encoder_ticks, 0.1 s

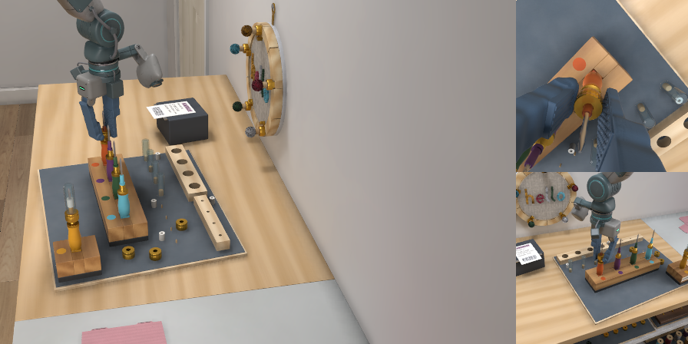R joints -41 40 103 0 37 87, 448 360 134, 0 0 -100, 73 69 0, 24. Torso joints 249. Base. Camera 625 -1000 822, 11 86 -51, 99 -10 4
1586,2504,3220,2053,2464,3037,24,249,0,0,2048

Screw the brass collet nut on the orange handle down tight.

1590,2504,3221,2047,2465,3360,0,249,0,0,2048
